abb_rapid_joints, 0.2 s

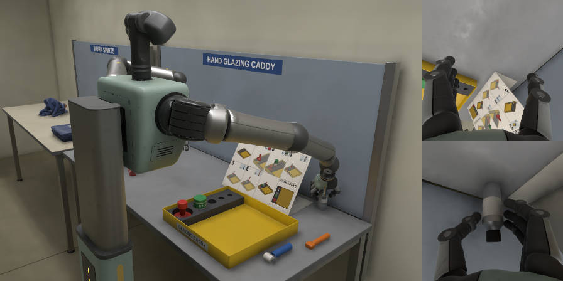R joints 77 24 -109 40 -30 17 -7, 805 -229 74, 47 32 -82, -58 82 -1, 41, tips 0 -31 145, 23 28 147, 0 28 146, -23 28 146. L joints 121 65 -125 119 -72 0 -8, 487 349 238, 17 0 -99, 86 50 15, 126, tips 0 76 145, 23 -74 147, 0 -74 147, -23 -74 147. Torso joints 831. Base. Camera -500 -1022 772, 61 74 -30, 77 -63 1
T_ROB_R: MoveAbsJ [77.0,23.8,-109.2,39.6,-29.5,16.8,-6.8], vmax, fine, tool0;
T_ROB_R: g_MoveTo 41.5;
T_ROB_R: Set_thumb [0.0,-30.8,144.7];
T_ROB_R: Set_index [23.0,28.3,146.5];
T_ROB_R: Set_middle [0.0,28.3,146.5];
T_ROB_R: Set_ring [-23.0,28.2,146.4];
T_ROB_L: MoveAbsJ [121.1,64.5,-125.3,119.1,-71.6,0.2,-8.5], vmax, fine, tool0;
T_ROB_L: g_MoveTo 126.1;
T_ROB_L: Set_thumb [0.0,75.7,144.9];
T_ROB_L: Set_index [23.0,-74.0,146.6];
T_ROB_L: Set_middle [0.0,-74.0,146.6];
T_ROB_L: Set_ring [-23.0,-74.0,146.6];
Set_torso [831.0];
Set_base [0.0,0.0,0.0];

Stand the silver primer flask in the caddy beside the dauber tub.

T_ROB_R: g_MoveTo 18.6;
T_ROB_R: Set_thumb [0.0,-19.8,144.7];
T_ROB_R: Set_index [23.0,16.3,146.5];
T_ROB_R: Set_middle [0.0,16.3,146.5];
T_ROB_R: Set_ring [-23.0,16.2,146.4];
Set_base [0.0,0.2,0.0];
